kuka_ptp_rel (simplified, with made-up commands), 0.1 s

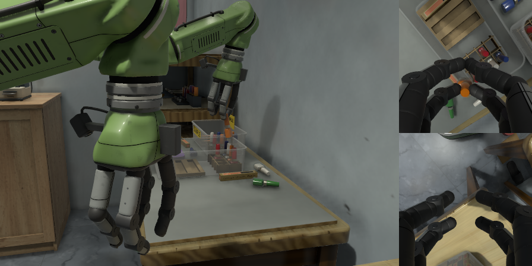R joints -24 -39 83 63 128 137 72, 389 -58 134, -1 0 -100, 17 99 0, 24, tips 18 -20 147, 18 20 147, -18 20 146, -18 -20 146. L joints 38 -2 70 43 65 -165 -69, 397 491 189, -20 4 -98, 22 97 0, 0, tips 18 6 146, 18 -8 146, -18 -12 147, -18 12 147. Torso joints 702. Base. Camera 533 -370 337, -21 95 -23, 97 22 1

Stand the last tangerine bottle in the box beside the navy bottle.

R: GRIP(24.3)
L: PTP_REL {A1 0.06, A2 1.84, A3 -4.42, A4 3.67, A5 -3.15, A6 0.12, A7 -8.78}
